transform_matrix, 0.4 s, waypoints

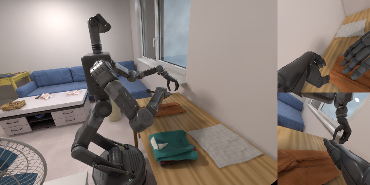R 443 -42 866, 11 27 -96, 61 74 28, 30, tips 56 103 75, 27 144 96, 4 154 101, -18 145 97, -40 123 85. L 579 52 922, 1 -15 -99, -77 63 -10, 34, tips 15 -22 124, 21 -71 125, 4 -71 125, -13 -71 122, -28 -74 110. Base. Camera 61 -916 1362, 19 90 -39, 97 -23 -7
right matrix: -0.784 0.611 0.109 0.443 0.615 0.741 0.269 -0.042 0.084 0.278 -0.957 0.866; gripper: 0.030; thumb: 0.056 0.103 0.075; index: 0.027 0.144 0.096; middle: 0.004 0.154 0.101; ring: -0.018 0.145 0.097; little: -0.040 0.123 0.085
left matrix: -0.638 -0.770 0.014 0.579 -0.763 0.630 -0.145 0.052 0.103 -0.103 -0.989 0.922; gripper: 0.034; thumb: 0.015 -0.022 0.124; index: 0.021 -0.071 0.125; middle: 0.004 -0.071 0.125; ring: -0.013 -0.071 0.122; little: -0.028 -0.074 0.110
base: 0.000 0.000 0.000

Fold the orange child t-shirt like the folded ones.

right matrix: -0.546 0.836 0.055 0.520 0.820 0.520 0.238 -0.078 0.170 0.175 -0.970 0.883; thumb: 0.056 0.103 0.074; index: 0.027 0.143 0.097; middle: 0.004 0.155 0.101; ring: -0.018 0.146 0.097
left matrix: -0.428 -0.903 0.023 0.575 -0.888 0.416 -0.199 0.064 0.170 -0.105 -0.980 0.897; index: 0.021 -0.071 0.126
